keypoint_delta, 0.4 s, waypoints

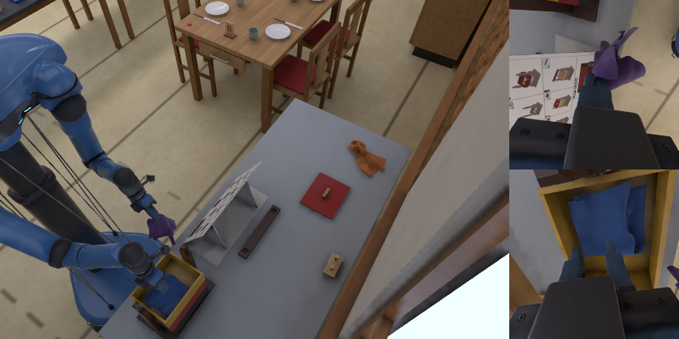R -328 1266 398, 20 97 -13, -81 24 53, 30. L -395 1298 687, 36 90 -24, -75 43 49, 2. Base. Camera 1531, 0 82 58, 100 0 0

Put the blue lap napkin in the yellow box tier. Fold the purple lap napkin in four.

R471501514509494491510499490 L500500500496502502503498498 B500500500
